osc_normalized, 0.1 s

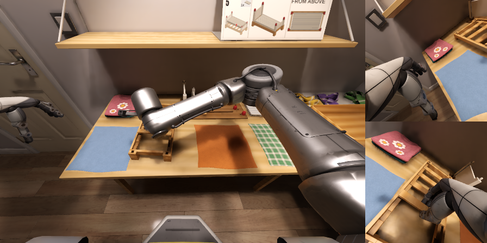R 506 133 844, -15 5 -99, 99 -3 -15, 17, tips 16 34 134, 25 67 135, 7 67 135, -11 67 131. L 432 496 960, 0 0 -100, -100 0 0, 104, tips 9 10 133, 25 -112 135, 6 -113 135, -11 -113 131. Base. Head 0 45. Camera 135 3 1282, 70 0 -71, 0 -100 0

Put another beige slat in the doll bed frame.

[-0.001, 0.002, -0.012, -0.015, 0.000, 0.000, 0.96, 0.000, 0.000, 0.000, 0.000, 0.000, 0.000, 0.000, 0.000, 0.000, 0.000, 0.000, 0.000, 0.000, 0.000, 0.000, 0.000, 0.000, 0.000, -1.00, 0.000, 0.000, 0.000, 0.000, 0.000, 0.000, 0.000, 0.000, 0.000, 0.000, 0.000, 0.000, 0.000, 0.000, 0.000, 0.000, 0.000]
